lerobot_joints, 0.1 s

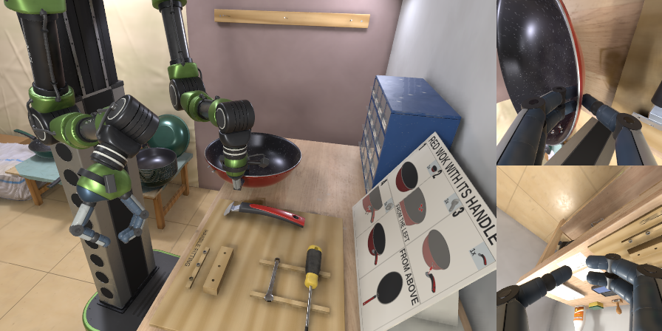R joints 16 -22 132 -52 -97 -81, 327 -414 1023, 27 -31 -91, 52 84 -13, 16, tips 0 -17 129, 12 17 131, -12 16 131. L joints -41 14 88 1 -101 140, 424 -8 958, -9 61 -79, 12 -78 -62, 1, tips 0 10 145, 12 -8 146, -12 -8 147. Torso joints 753. Base. Camera 699 -742 1439, -29 82 -49, 94 34 2
{"right_j1.pos": 15.8, "right_j2.pos": -21.7, "right_j3.pos": 132.2, "right_j4.pos": -52.3, "right_j5.pos": -97.4, "right_j6.pos": -80.8, "right_grip.pos": 13, "right_thumb_x.pos": 0.0, "right_thumb_y.pos": -17.3, "right_thumb_z.pos": 129.4, "right_index_x.pos": 11.5, "right_index_y.pos": 16.5, "right_index_z.pos": 130.9, "right_middle_x.pos": -11.5, "right_middle_y.pos": 16.0, "right_middle_z.pos": 131.0, "left_j1.pos": -41.2, "left_j2.pos": 14.0, "left_j3.pos": 88.4, "left_j4.pos": 1.1, "left_j5.pos": -100.8, "left_j6.pos": 139.9, "left_grip.pos": 1, "left_thumb_x.pos": 0.0, "left_thumb_y.pos": 10.3, "left_thumb_z.pos": 145.0, "left_index_x.pos": 11.5, "left_index_y.pos": -8.1, "left_index_z.pos": 146.5, "left_middle_x.pos": -11.5, "left_middle_y.pos": -8.4, "left_middle_z.pos": 146.9, "t1.pos": 753.4, "forward.pos": 0.0, "left.pos": 0.0, "turn_left.pos": 0.0}

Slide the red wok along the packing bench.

{"right_j1.pos": 15.8, "right_j2.pos": -21.7, "right_j3.pos": 132.2, "right_j4.pos": -52.3, "right_j5.pos": -97.4, "right_j6.pos": -80.8, "right_grip.pos": 13, "right_thumb_x.pos": 0.0, "right_thumb_y.pos": -17.4, "right_thumb_z.pos": 129.3, "right_index_x.pos": 11.5, "right_index_y.pos": 16.6, "right_index_z.pos": 130.8, "right_middle_x.pos": -11.5, "right_middle_y.pos": 15.9, "right_middle_z.pos": 131.1, "left_j1.pos": -41.2, "left_j2.pos": 14.1, "left_j3.pos": 88.2, "left_j4.pos": 1.1, "left_j5.pos": -100.7, "left_j6.pos": 139.9, "left_grip.pos": 7, "left_thumb_x.pos": 0.0, "left_thumb_y.pos": 15.3, "left_thumb_z.pos": 144.9, "left_index_x.pos": 11.5, "left_index_y.pos": -14.1, "left_index_z.pos": 146.4, "left_middle_x.pos": -11.5, "left_middle_y.pos": -14.9, "left_middle_z.pos": 146.9, "t1.pos": 753.4, "forward.pos": -0.1, "left.pos": 0.0, "turn_left.pos": 0.0}
